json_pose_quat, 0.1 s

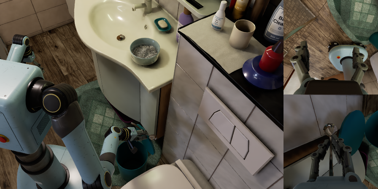R 272 -506 538, 49 -61 -63, -34 53 -77, 5. L 488 241 629, -7 0 -100, 0 -100 0, 104. Camera -391 -639 1827, 58 13 -81, 23 -97 0
{"right": {"position": [0.272, -0.506, 0.538], "rotation": [0.157, -0.269, 0.862, -0.401], "gripper": 0.005}, "left": {"position": [0.488, 0.241, 0.629], "rotation": [0.002, -0.999, 0.000, 0.034], "gripper": 0.104}}

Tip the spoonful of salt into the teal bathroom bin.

{"right": {"position": [0.308, -0.529, 0.543], "rotation": [0.132, -0.280, 0.870, -0.384], "gripper": 0.000}, "left": {"position": [0.489, 0.241, 0.629]}}
